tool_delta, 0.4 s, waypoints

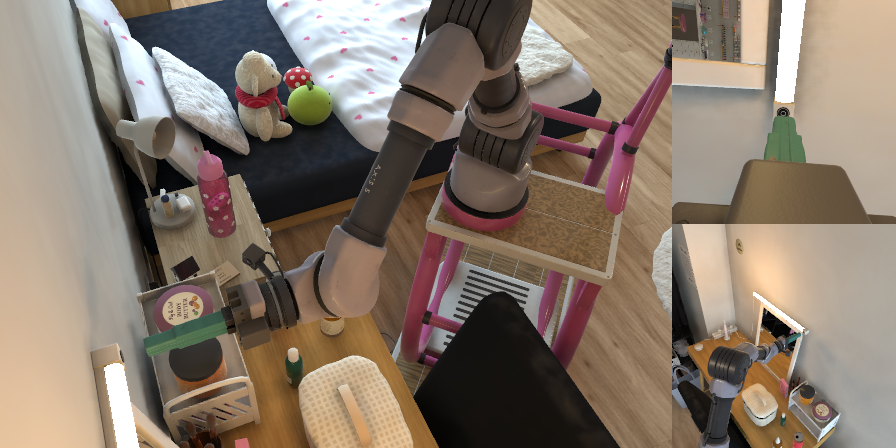R -216 666 386, -92 0 -38, 0 -100 0, 0. Camera 1978, 0 75 66, 100 -1 0

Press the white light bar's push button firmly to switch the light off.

R500500529500500500500
